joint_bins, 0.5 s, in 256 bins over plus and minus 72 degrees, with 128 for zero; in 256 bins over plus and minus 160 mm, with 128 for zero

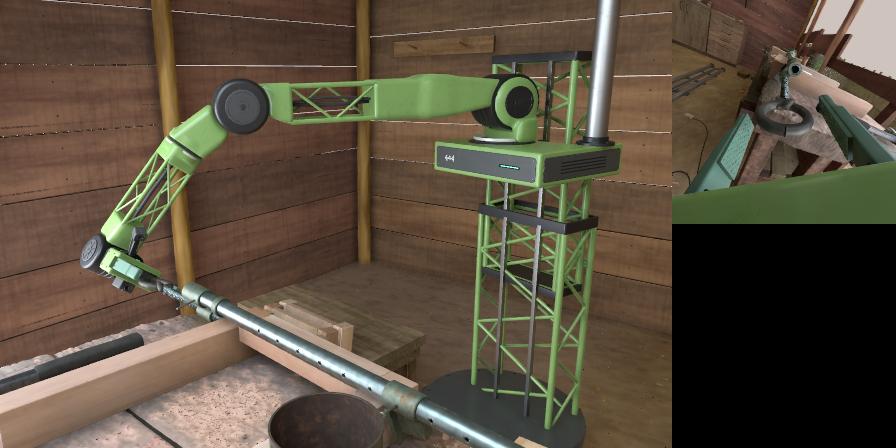R joints 16 85 56 68 107 -3, 987 -44 874, -20 98 0, 77 16 62, 83. Torso joints 816. Base. Camera 1230 1032 1260, -51 -82 -25, -85 53 -2

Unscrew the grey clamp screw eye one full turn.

128 128 128 128 128 206 204 128 128 128 128
